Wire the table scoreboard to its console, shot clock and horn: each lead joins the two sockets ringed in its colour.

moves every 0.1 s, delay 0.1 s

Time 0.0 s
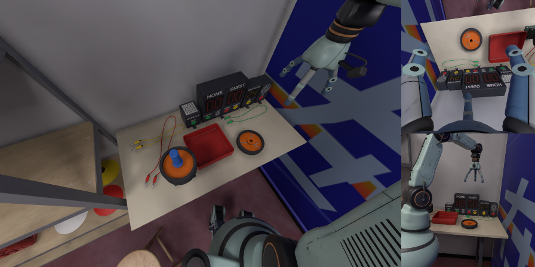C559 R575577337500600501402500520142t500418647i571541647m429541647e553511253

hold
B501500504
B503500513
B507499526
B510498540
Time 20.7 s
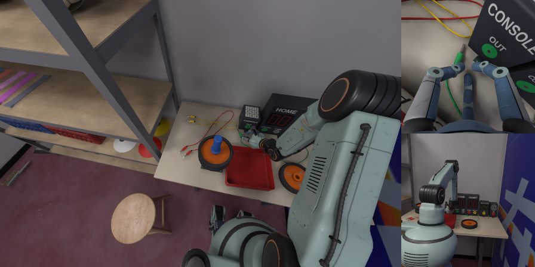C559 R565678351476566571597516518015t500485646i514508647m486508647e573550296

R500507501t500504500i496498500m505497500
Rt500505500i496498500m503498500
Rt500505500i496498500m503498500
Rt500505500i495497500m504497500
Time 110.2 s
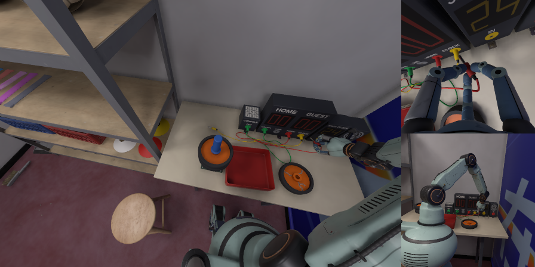C559 R655660327504579562545554429011t500488645i513507646m487506647e604542266

R560513485508520499500t500502499i493497497m507497497
R557513485507520498500
R552515490506518498500
R542515497505514498500m508499497
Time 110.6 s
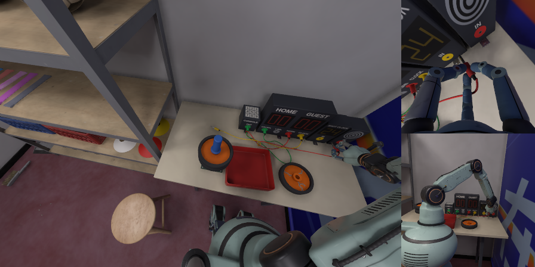C559 R681666321524572565523561424011t500488645i513506646m486505646e615552262

R528514505504509498500t500502499m508499497
R513510512502504499500i493497497
R505505510
R501501504500501499500
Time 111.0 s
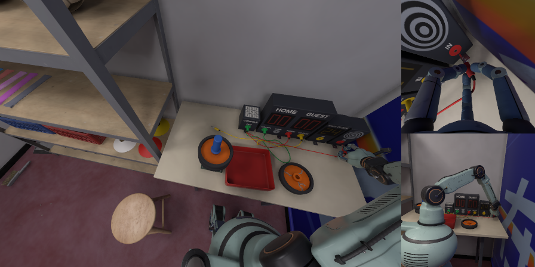C559 R694671322534568565514565425011t500489645i513507646m486504646e620562263

R500500500
hold
hold
hold
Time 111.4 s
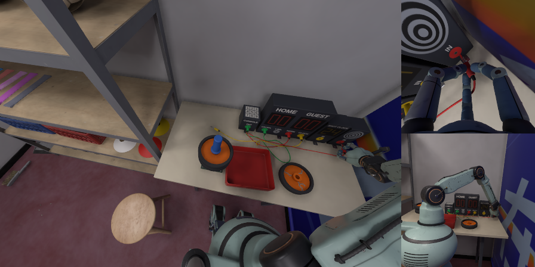C559 R694671322535568565513565425011t500489645i512507646m486504646e620562263

hold
R500499499502495500500
R501499497503490500500
R501500496503489500500
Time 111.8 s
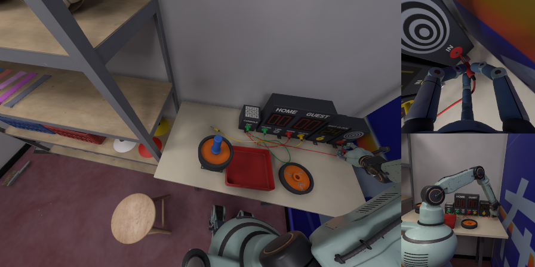C559 R694671322533567566516565426011t500489645i512507646m486504646e621563263

R500500496503488499500
R501499496504488499500
R501500496504489500500
hold
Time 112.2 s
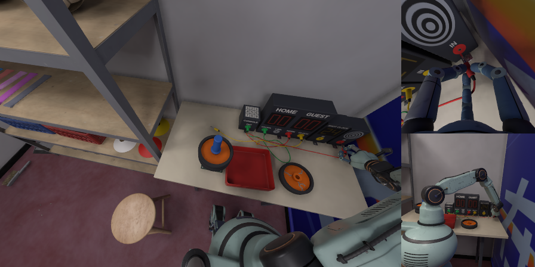C559 R694671321522564574529569433011t500489645i512507646m486504646e625567259

R500500499501498500500
hold
hold
hold
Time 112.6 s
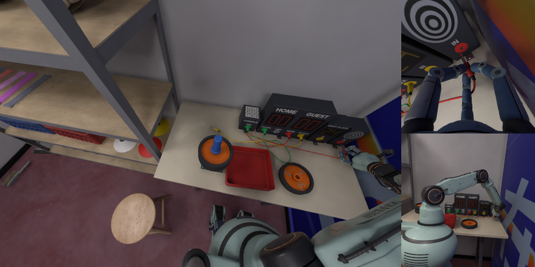C559 R694671320517562577532570436011t500489645i512507646m486504646e626569257

R500502503502502499500
R500504506503505499500
R500504508503505499500
R500503508502503500500
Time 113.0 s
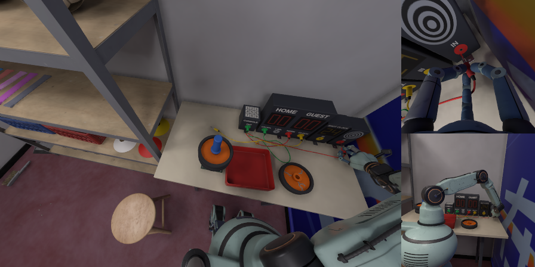C559 R694672322521559578530572437011t500489645i512507646m486504646e626569258

R501502506501502500500
R501500505
R501500505
R501500505
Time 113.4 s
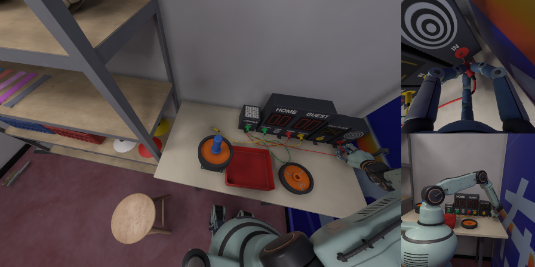C559 R695672325523558578528573437011t500489645i513507646m486504646e625570260

R501500506
R501500507
R501500506
R501500504t500496503i501501501m501503501
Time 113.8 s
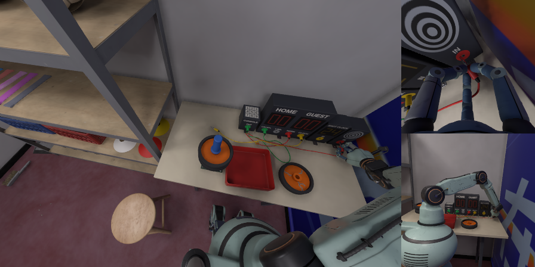C559 R695672327523558578529572437006t500490644i510506645m489504645e625571261

R500501501
hold
hold
Rt500499500m499500500
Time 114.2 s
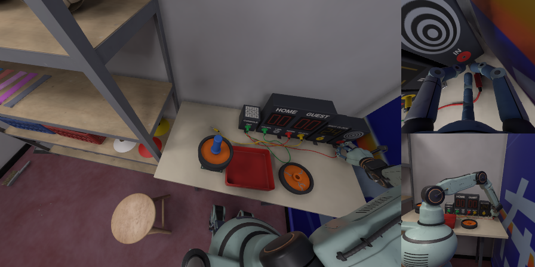C559 R695672328523558578529572437012t500486647i512507647m488507647e625572261

hold
hold
hold
R500496500500499499500t500495500i505503500m495503500
R500492499499499498500t500492500i507504500m493504500
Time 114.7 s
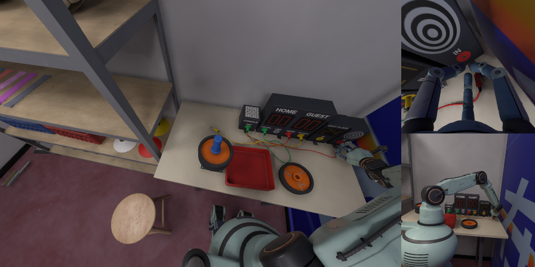C559 R695672327523558578529572437013t500485647i513507647m488507647e625572261

R499490498497497495500
R498491498496494492500
R498494497495492489500
R498498495494491488500
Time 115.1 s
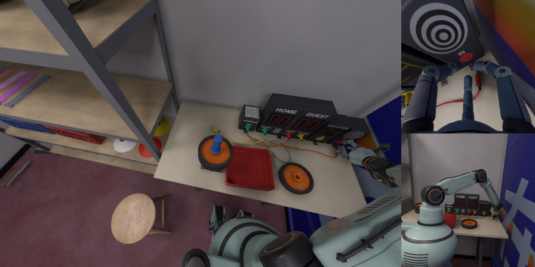C559 R695669327524559577537568436028t500478647i519511647m481511647e624568261

R497499495493490487500
R496500495493489487500
R496501495493489487500
R497500495493490487500
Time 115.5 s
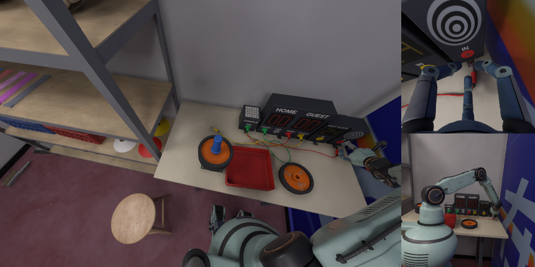C559 R693668325524562574558552438029t500478647i519511647m481511647e623565261

R497500494493490487500
R497500494493490488500
R497500494493491489500
R497499495493491489500
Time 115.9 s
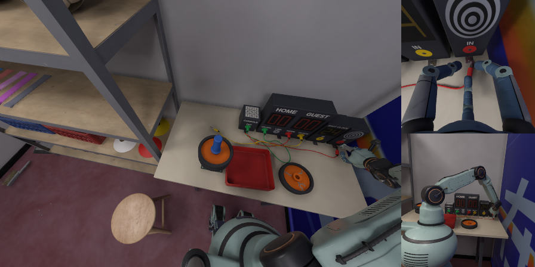C559 R692669322526565571575533443029t500478647i519511647m481511647e622562260

R497499495493491489500
R497501494493490489500
R497501494493490489500
R498500495493490489500
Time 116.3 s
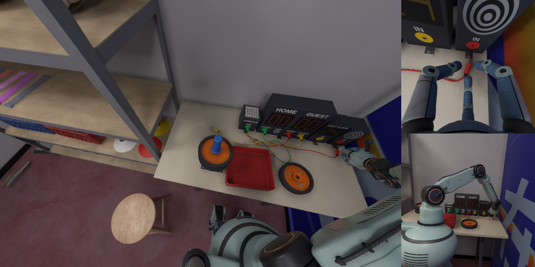C559 R691669320527568568587514452029t500478647i519511647m481511647e620560260

R498500495492490489500
R498500494492490489500
R497500494492489489500
R497500495492489488500
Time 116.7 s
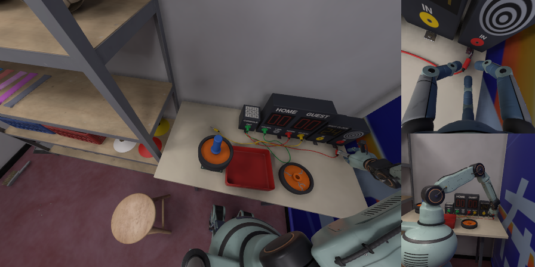C559 R690669317529571564593493465029t500478647i519511647m481511647e619557260

R498500496492489488500
R498501496492489489500
R498503497493491492500
R499505498495493494500
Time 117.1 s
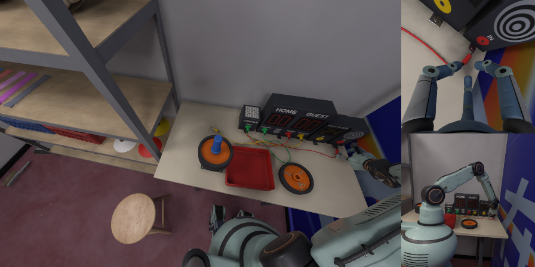C559 R689669315531573561595474483029t500478647i519511647m481511647e618555261

R500505500497496496500
R501505501
hold
R500501500500500500500
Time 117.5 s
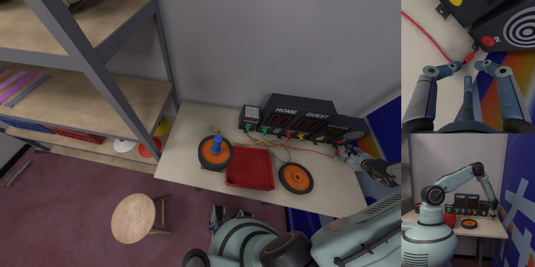C559 R689671315532574559594467491029t500478647i519511647m481511647e618556261

hold
hold
R507505509500499500500t500501499i498499499m501499499
R514511517500497500500t500505499i494496498m505497498
R513515519t500501500i499499500m501500500
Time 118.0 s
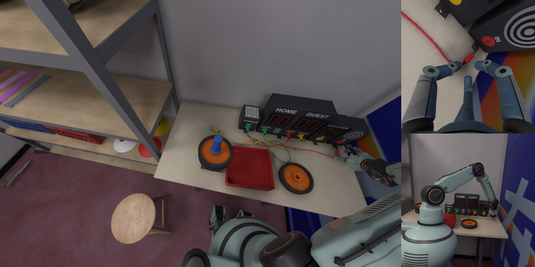C559 R690672316532574559594467491028t500478647i519511647m481511646e619558262

R510515515t500503499i496498498m504498499
R505514510500500499500t500499501i501501501m499501501
R502512505
R501509502i502501501
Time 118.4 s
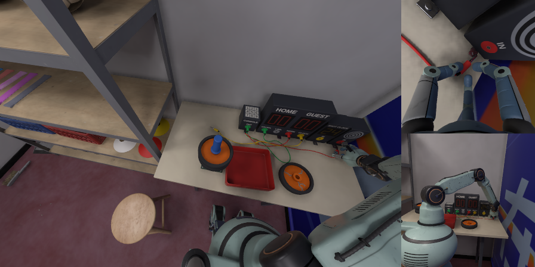C559 R694678323530574560594467494021t500481646i516509646m484509646e621567265

R501506500
R501506500
Rt500497501
Rt500496501
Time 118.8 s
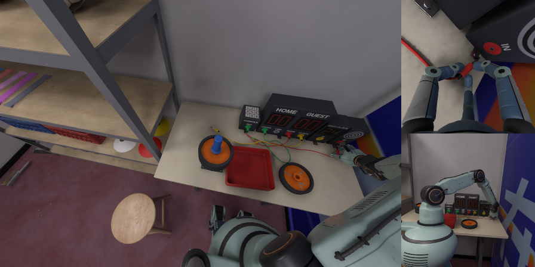C559 R695680323531574560594466493022t500483645i517510647m484511646e622569265

Rt500495502
Rt500501502i496498500m502497501
R501505499m503497501
Rt500502501i496497500
Rt500499500i497498499m502498499
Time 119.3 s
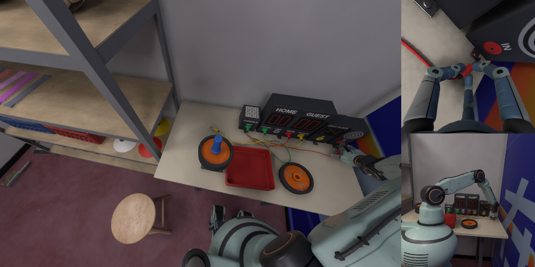C559 R695680323531574560594466493016t500485646i514508647m486510647e622569265

Rt500502498i495497496m505495496
hold
Rt500503500i495497498m505494497
Rt500503500i497498500
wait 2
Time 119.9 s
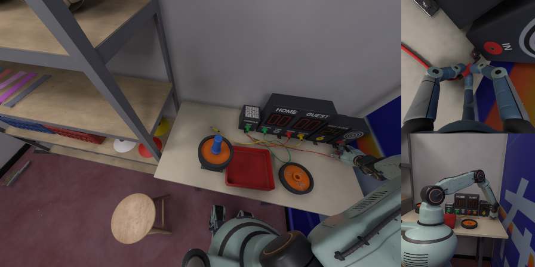C559 R695680323531574560594466493012t500486645i510506645m487509646e622569265

hold
R501497500
R501491499499499499500
R500486496499494496500m503494498
R498484493499488493500t500503499i501501500m501495499
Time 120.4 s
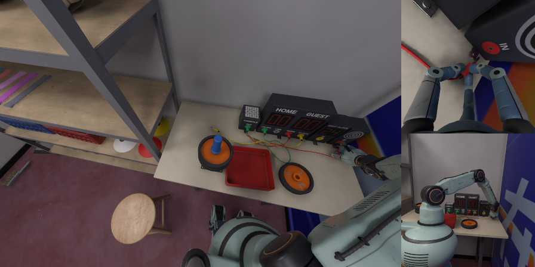C559 R695679323531574560594466494011t500485646i509505644m488509646e621567265

R497484491499484491500
R498484491500483490500t500502499m502496499
R499490497500487492500
R501497505500492495500
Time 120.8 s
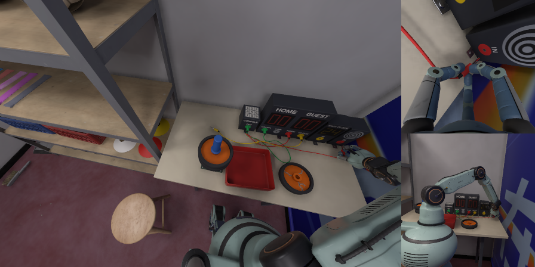C559 R694672320527571565588454514012t500485646i510505644m486508647e621563261

R501500506500496498500
hold
hold
R501500504499497500500
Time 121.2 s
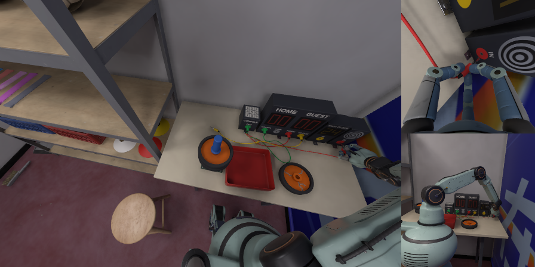C559 R694671321525570567584450520012t500484646i510506644m486508647e622563261

R502501508498494500500
R503501510498494500500
R503500509499496500500
R502500508
